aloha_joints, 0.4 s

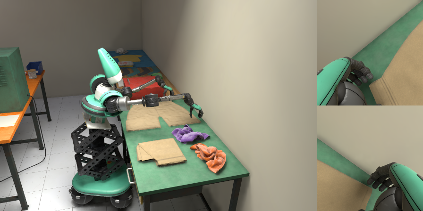R joints -61 147 60 56 92 -48 36, 760 -290 858, -1 0 -100, 99 -16 -1, 52, tips 15 13 124, 21 80 125, 4 80 125, -12 81 122, -27 83 109. L joints 71 14 -26 72 26 -83 11, 719 152 856, -1 0 -100, -99 16 1, 52, tips 15 -13 124, 21 -80 125, 4 -80 125, -12 -81 122, -27 -83 109. Torso joints 146. Base. Camera -274 -1863 1841, 36 83 -43, 92 -40 1
[1.242, 0.249, -0.459, 1.250, 0.461, -1.449, 0.193, 0.54, 0.015, -0.013, 0.124, 0.021, -0.080, 0.125, 0.004, -0.080, 0.125, -0.012, -0.081, 0.122, -0.027, -0.083, 0.109, -1.058, 2.565, 1.048, 0.969, 1.606, -0.835, 0.630, 0.54, 0.015, 0.013, 0.124, 0.021, 0.080, 0.125, 0.004, 0.080, 0.125, -0.012, 0.081, 0.122, -0.027, 0.083, 0.109, 0.146, 0.000, 0.000, 0.000]

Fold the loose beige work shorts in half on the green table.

[1.253, 0.236, -0.464, 1.190, 0.456, -1.403, 0.177, 0.54, 0.015, -0.013, 0.124, 0.021, -0.080, 0.125, 0.004, -0.081, 0.125, -0.012, -0.081, 0.122, -0.027, -0.083, 0.109, -1.164, 2.562, 1.226, 0.916, 1.482, -0.880, 0.608, 0.54, 0.015, 0.013, 0.124, 0.021, 0.081, 0.125, 0.004, 0.080, 0.125, -0.012, 0.081, 0.122, -0.027, 0.083, 0.109, 0.146, 0.000, 0.000, 0.000]
